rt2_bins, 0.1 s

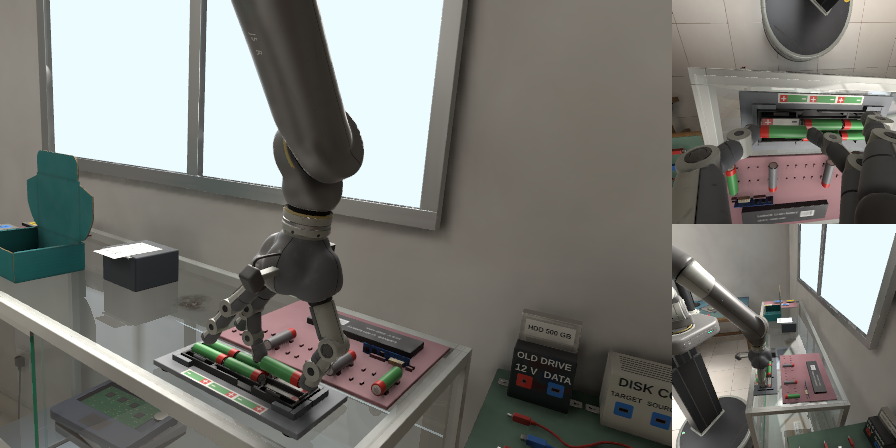R 513 56 58, -6 10 -99, -52 85 12, 61, tips 0 -44 176, 30 106 171, 0 41 178, -30 106 170. Base. Camera 315 -473 352, 43 88 -19, 90 -42 8

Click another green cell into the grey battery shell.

0 128 128 125 128 128 128 177 128 128 128 128 128 128 128 128 128 128 128 128 128 128 128
